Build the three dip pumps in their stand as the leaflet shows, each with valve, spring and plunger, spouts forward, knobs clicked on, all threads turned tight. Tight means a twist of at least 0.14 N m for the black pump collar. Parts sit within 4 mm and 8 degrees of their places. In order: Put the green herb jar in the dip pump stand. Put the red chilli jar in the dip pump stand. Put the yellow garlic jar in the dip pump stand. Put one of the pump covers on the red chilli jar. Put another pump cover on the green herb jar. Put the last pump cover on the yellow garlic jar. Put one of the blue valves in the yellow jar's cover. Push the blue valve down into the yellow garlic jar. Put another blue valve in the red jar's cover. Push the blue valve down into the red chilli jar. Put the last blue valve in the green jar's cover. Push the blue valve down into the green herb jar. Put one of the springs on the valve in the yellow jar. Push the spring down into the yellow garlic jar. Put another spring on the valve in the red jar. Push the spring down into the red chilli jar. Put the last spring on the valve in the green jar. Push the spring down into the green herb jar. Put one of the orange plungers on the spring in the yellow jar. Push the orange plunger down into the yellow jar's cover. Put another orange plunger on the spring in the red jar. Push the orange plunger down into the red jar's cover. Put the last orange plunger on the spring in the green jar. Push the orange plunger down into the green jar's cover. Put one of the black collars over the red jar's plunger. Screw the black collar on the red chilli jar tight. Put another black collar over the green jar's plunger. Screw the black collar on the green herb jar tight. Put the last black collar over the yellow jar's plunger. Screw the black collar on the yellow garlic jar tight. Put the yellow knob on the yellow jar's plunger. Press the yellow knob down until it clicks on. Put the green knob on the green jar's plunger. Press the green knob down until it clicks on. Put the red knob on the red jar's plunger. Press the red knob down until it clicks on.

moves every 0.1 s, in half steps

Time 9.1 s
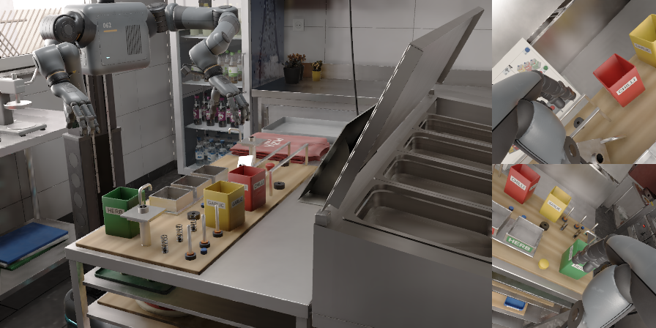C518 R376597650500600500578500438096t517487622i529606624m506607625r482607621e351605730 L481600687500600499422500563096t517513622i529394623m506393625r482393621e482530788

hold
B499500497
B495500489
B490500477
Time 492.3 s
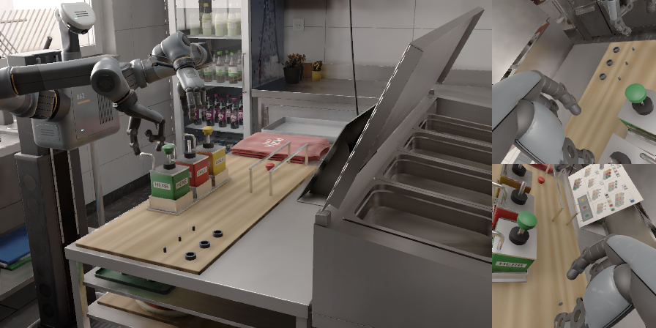C518 R432602605497600498588504547028t516516624i526577625m506544575r487540567e326560602 L457590665501600500448501585030t517486624i526422625m506456575r487460567e455562775

L569456564502464499500
L567456565502464499500
L568456567502464499500
L568458567502464499500
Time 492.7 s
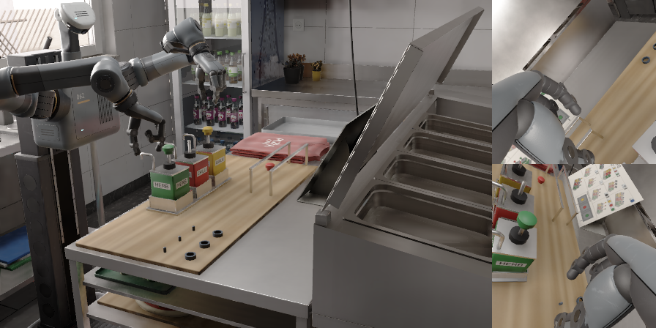C518 R432602604497600498588504547028t516516624i526577625m506544575r487540567e326560602 L472580680501600500427501568030t517486624i526422625m506456575r487460567e452558784

L568458567502462499500
L568462567502462499500e486482524
L568470567502464499500
L570478570501464497500
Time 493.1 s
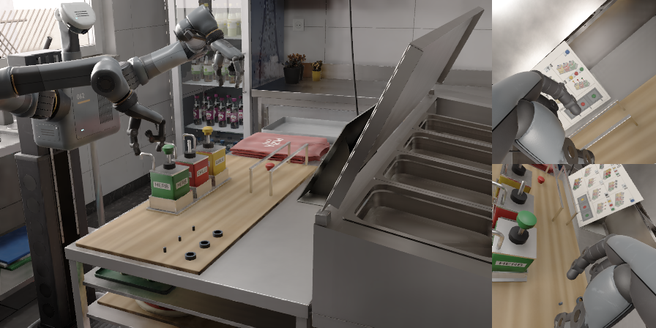C518 R432602604497600498588504547028t516516624i526577625m506544575r487540567e326560602 L487572694501600501411500545030t517486624i526422625m506456575r487460567e449554790

L574488573501462497500
L574494573502464499500
L574496573502464499500
L571500572503464498500e494498510
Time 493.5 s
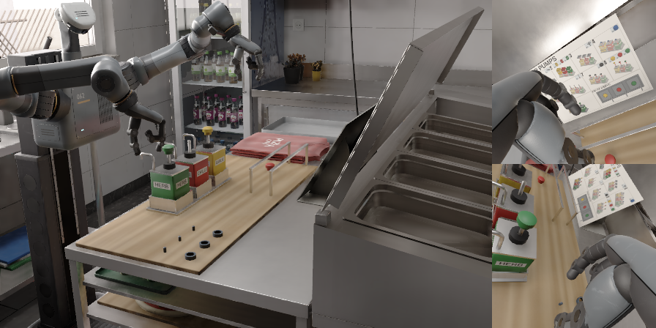C518 R432602604497600498588504547028t516516624i526577625m506544575r487540567e326560602 L503570710501600502402501519030t517486624i526422625m506456575r487460567e448555794

L568504570503462498500e497500506
L556518558501462497500e500506504
L544540544501464497500e504512502
L530566531502464499500e505518501
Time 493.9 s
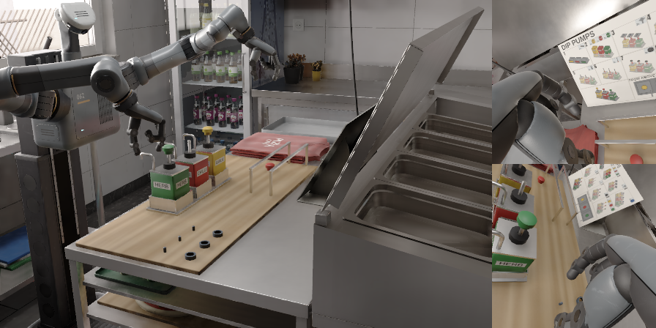C518 R432602605497600498588504547028t516516624i526577625m506544575r487540567e326560602 L516575723501600503400502491030t517486624i526422625m506456575r487460567e448556795

L514584520502464499500e509522499
L503596510502464499500e510526497
L499602505501464497500
L499604505502464499500
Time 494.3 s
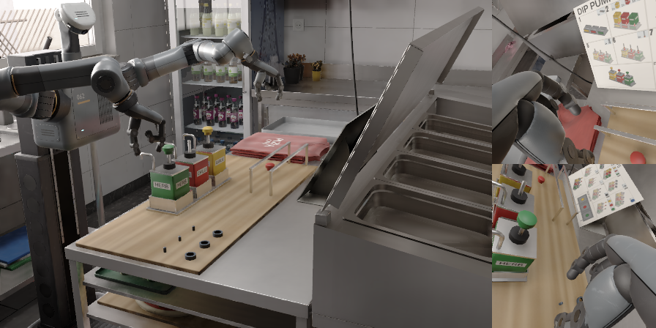C518 R432602604497600498588504547028t516516624i526577625m506544575r487540567e326560602 L517595726501600504407502464030t517486624i526422625m506456575r487460567e450562795

L499604505502464499500
L499604505502462499500
L499604505501462497500e516534475
L499604505501464497500e515534473
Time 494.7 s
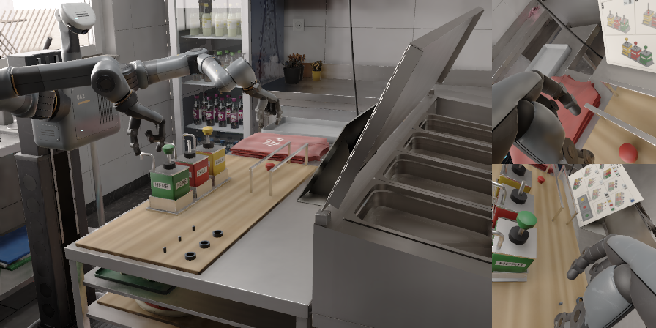C518 R432602604497600498588504547028t516516624i526577625m506544575r487540567e326560602 L517618727500600505421503439030t517486624i526422625m506456575r487460567e454570790

L499602505502464499500
L499600505500466500500
L500594507500472500500
L499576505502484499500
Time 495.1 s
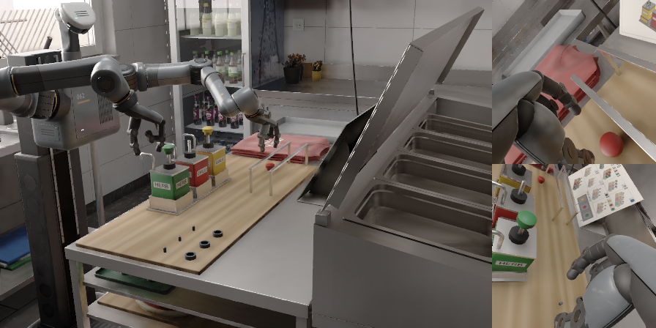C518 R432602604497600498588504547028t516516624i526577625m506544575r487540567e326560602 L517639728499600505438504421030t517486624i526422625m506456575r487460567e456580784

L499552503
L498524501
L498506501
hold
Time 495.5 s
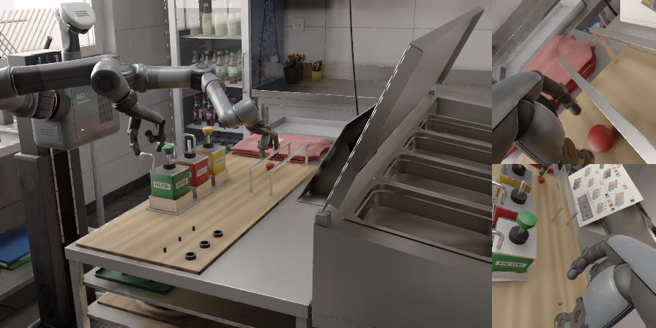C518 R432602604497600498588504547028t516516624i526577625m506544575r487540567e326560602 L517647729499600506440504420030t517486624i526422625m506456575r487460567e457583783

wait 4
L500498500
hold
hold
hold
L503502489493500500500
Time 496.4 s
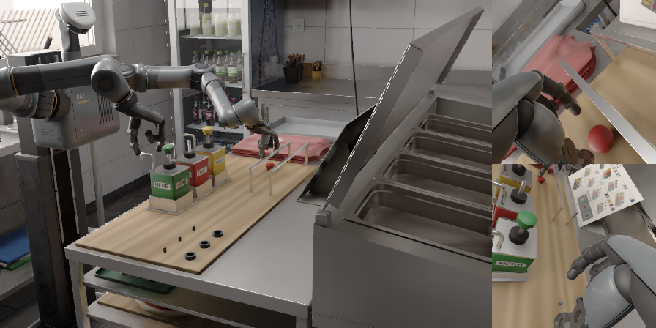C518 R432602604497600498588504547028t516516624i526577625m506544575r487540567e326560602 L517646729499600506440504420030t517486624i526422625m506456575r487460567e457583783

L504508479487500498500e502496496
L503520482e499506494
L502530492496500500500e502512492
L499532498
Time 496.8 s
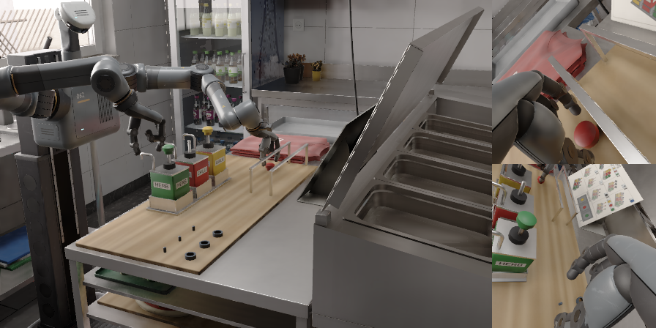C518 R432602604497600498588504547028t516516624i526577625m506544575r487540567e326559602 L518650725500600500440500420030t517486624i526422625m506456575r487460567e457584782

L500522500
L501510502
hold
hold
Lt500497500i500503500
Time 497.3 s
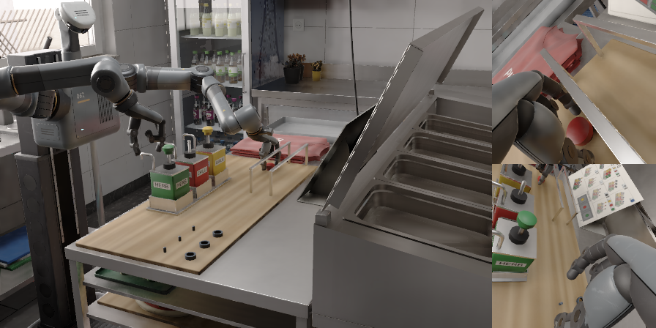C518 R432602604497600498588504547028t516516624i526577625m506544575r487540567e326559602 L518653725500600499440499420030t517486624i526422625m506456575r487460567e457585781

Lt500495500i500505500
Lt500495500
Lt500495500i500505500
Lt500496500i500505500
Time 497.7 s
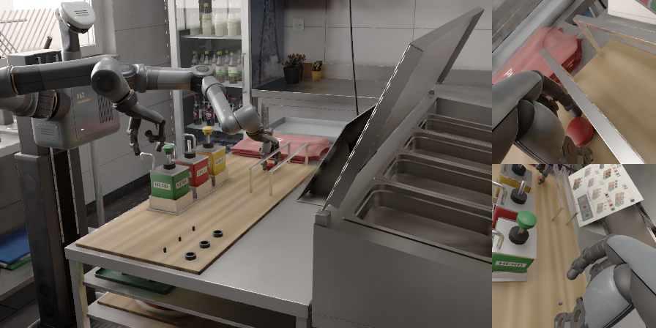C518 R432602604497600498588504547028t516516624i526577625m506544575r487540567e326559602 L518653725500600499440499420023t517481624i526427625m506456575r487460567e457585782

Lt500496500
Lt500496500i500504500
Lt500496500i500505500
Lt500498500i500502500
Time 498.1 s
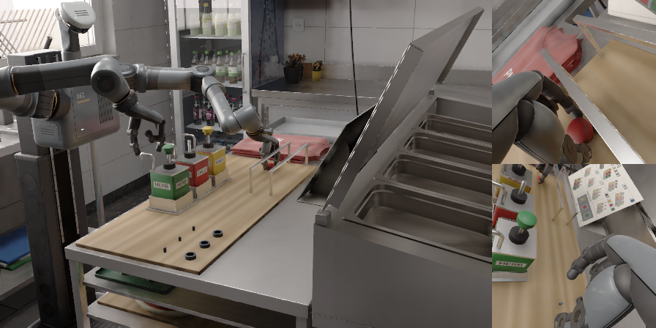C518 R432602604497600498588504547028t516516624i526577625m506544575r487540567e326559602 L518653725500600499440499420018t517478624i526431625m506456575r487460567e457585782

Lt501494499i500505499m500500498r500500498
Lt501491498i499508498m500500497r500500497
hold
Lt501490498i499510498m500500497r500500497
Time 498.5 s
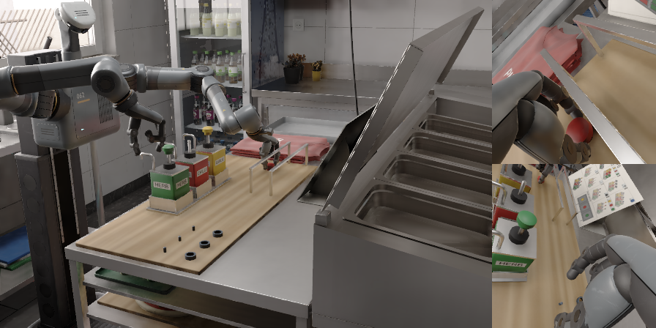C518 R432602604497600498588504547028t516516624i526577625m506544575r487540567e326559602 L518653725500600499440499420016t516476624i525432625m506456572r487460564e457585782

Lm500500497r500500497
Li499510497m500500497
L497498499m500500497r500500497
L497486499
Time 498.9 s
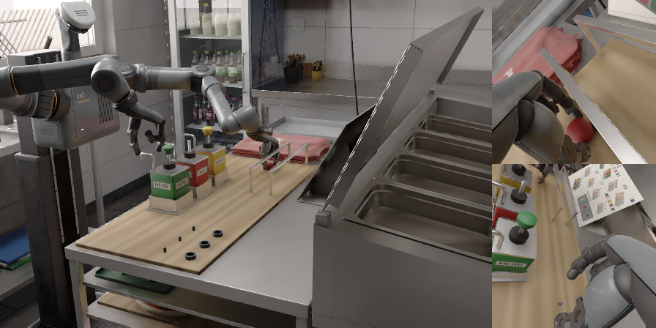C518 R432602604497600498588504547028t516516624i526577625m506544575r487540567e326559602 L518653725500600499440499420016t516476624i525432625m506456568r487460560e457585782

L500470500t502490498m500500497r500500497
L500446500500508500500
L500426500500516500500m500500497r500499498
L500408500500524500500
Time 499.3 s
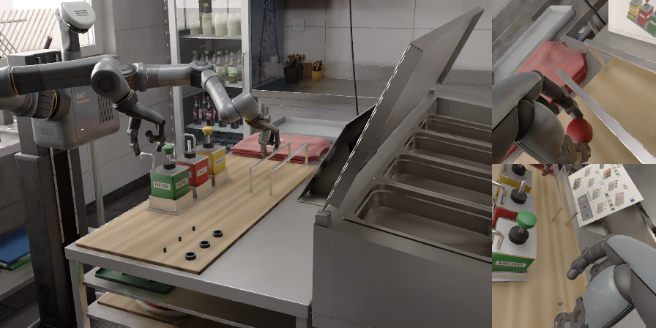C518 R432602604497600498588504547028t516516624i526577625m506544575r487540567e326559602 L518640725500600499434500425016t516476624i525432625m506456565r487459558e456581784

L500400500501532502500
L499394498501534502500m500499498r500499499e485450534
L493398495500534500500e485452530
L481410483500536500500e487460521
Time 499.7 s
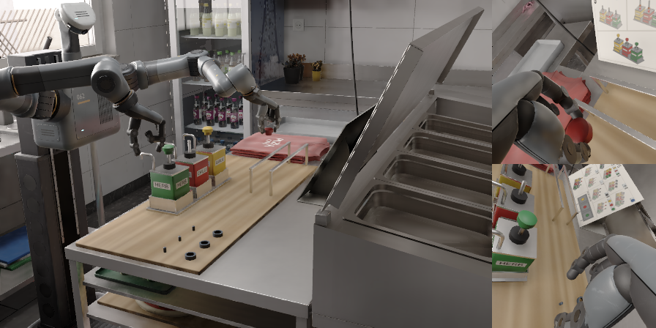C518 R432602604496600498588504547028t516516624i526577625m506544575r487540567e326560602 L517617724500600500417500445016t516476624i525432625m506455563r487458557e453571791

L466426469498538501500
L445448453499536503500
L430466439501536502500
L423478431500534500500
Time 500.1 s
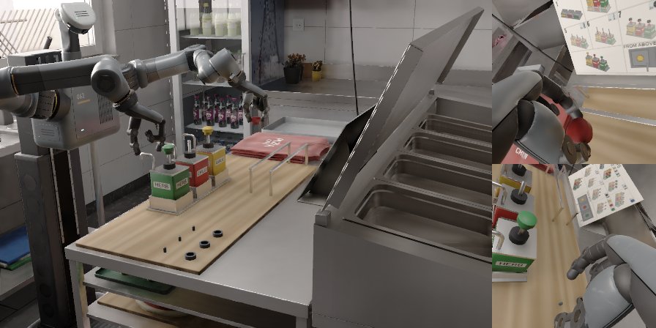C518 R432602605497600498588504547028t516516624i526577625m506544575r487540567e326560602 L504607713500600500405500470016t516476624i525432625m506455563r487458557e452566793

L422484429500534500500
L421484430500534500500e504488479
L422484432499534503500e503482477
L422484432499534503500
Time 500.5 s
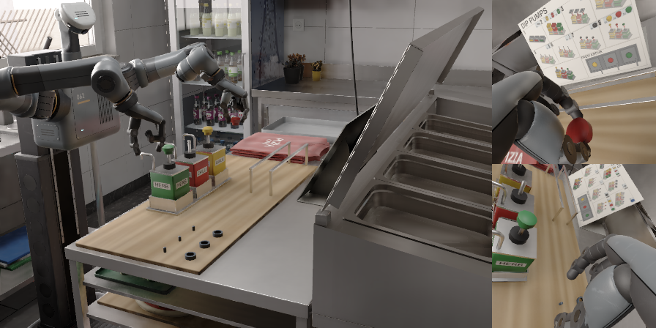C518 R432602604497600498588504547028t516516624i526577625m506544575r487540567e326560602 L487604698500600500400500495016t516476624i525432625m506455563r487458557e453564789

L423484431500534500500
L421484430500534500500
L421482430499534503500
L422484432499534503500
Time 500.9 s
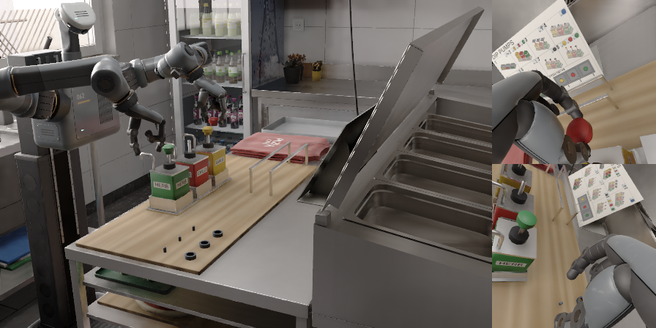C518 R432602604497600498588504547028t516516624i526577625m506544575r487540567e326560602 L470600683499600501402499521016t516476624i525432625m506455563r487458557e455563780

L422484432498534501500t503490498r500499500e503486452
L422486432500534500500
L429492437500530500500
L456510459498520501500
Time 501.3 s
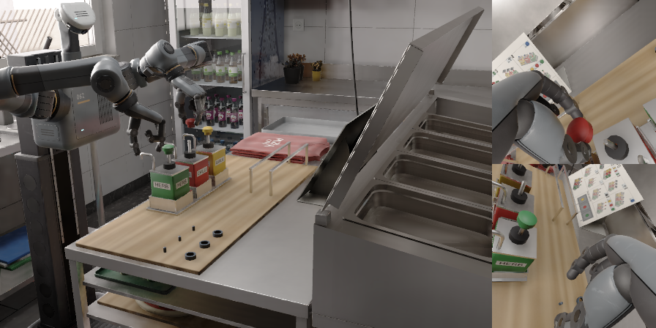C518 R432602604497600498588504547028t516516624i526577625m506544575r487540567e326560602 L454598669500600501410499543016t517476624i525432625m506455563r486457557e455560769

L482526485
L497522499
hold
L500500500500500500500
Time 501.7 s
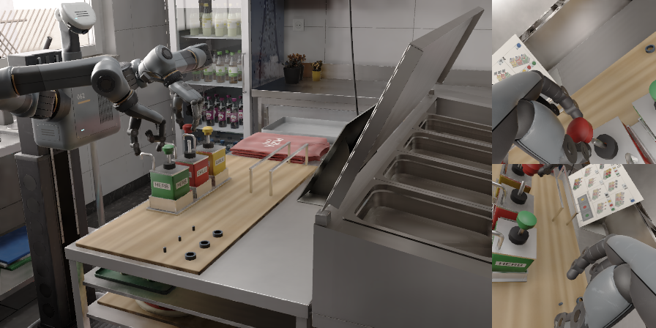C518 R432602605497600498588504547028t516516624i526577625m506544575r487540567e326560602 L453602668499600500411499545016t517476624i525432625m506455563r486457557e456562767

hold
L500500500
L501504502
L501508502502500499500
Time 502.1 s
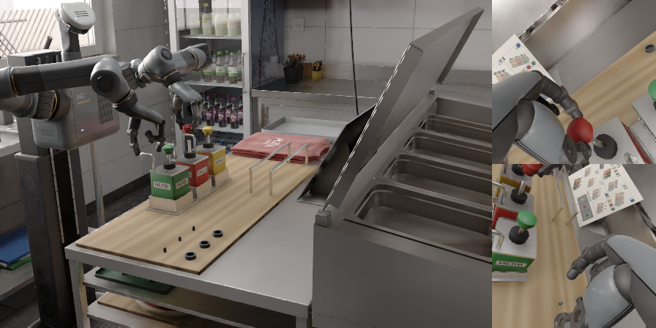C518 R432602604497600498588504547028t516516624i526577625m506544575r487540567e326560602 L453602668499600501411499545016t517476624i525432625m506455563r486457557e456563767

L501510502501500497500
L501510502
L501510502501500497500
L501510502
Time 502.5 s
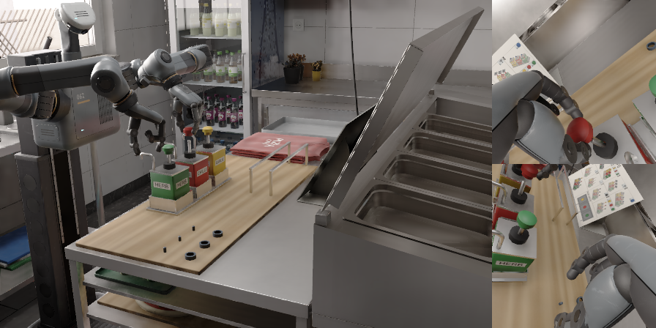C518 R432602604497600498588504547028t516516624i526577625m506544575r487540567e326560602 L453604668502600501411501545016t517476624i525432625m506455563r486457557e456563767

L498510501502502499500
L496510500
L496510500
L496508500
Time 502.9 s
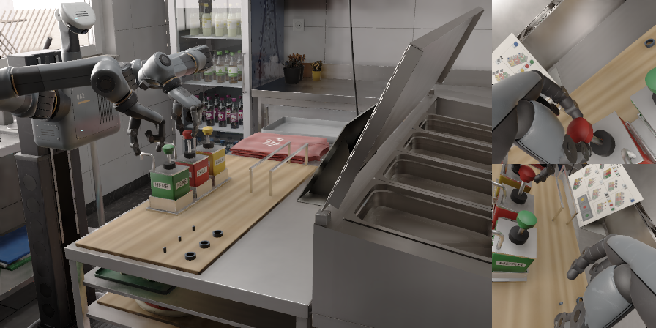C518 R432602604497600498588504547028t516516624i526577625m506544575r487540567e326560602 L452607669502600502411501545016t517476624i525432625m506455563r486457557e456564767

L498508501
L503508501
L504506500
L504504500
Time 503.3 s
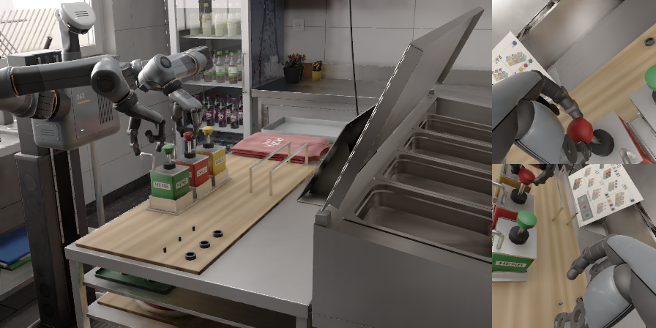C518 R432602604497600498588504547028t516516624i526577625m506544575r487540567e326560602 L453608669502600502411501545016t517476624i525432625m506455563r486457557e456565767

L503504501
hold
L498502501
L498504501
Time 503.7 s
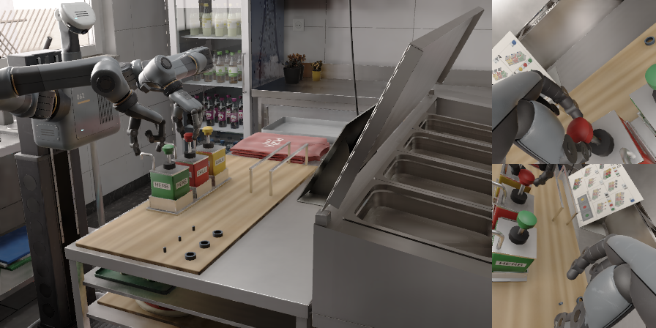C518 R432602604497600498588504547028t516516624i526577625m506544575r487540567e326560602 L453609669502600502411501546016t517476624i525432625m506455563r486457557e456565767

L500506500
L500506500
L500506500
L498506501
